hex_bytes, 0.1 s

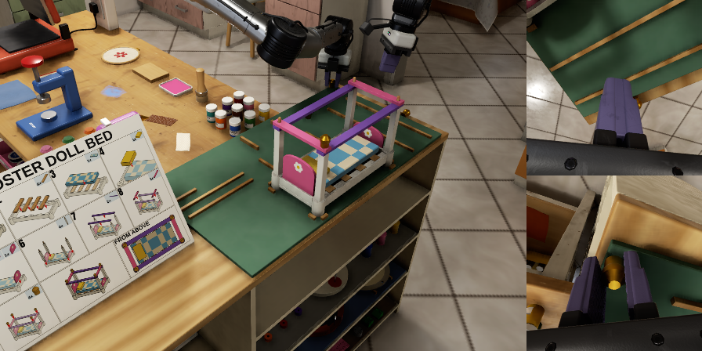R 227 783 1460, 0 100 0, 96 0 -26, 20. L 333 617 1229, -20 97 -10, -11 8 99, 0. Base. Camera 817, 0 63 78, 100 -1 0

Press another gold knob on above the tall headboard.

7607F5774800800800FFF800800800800800800FFC800800800
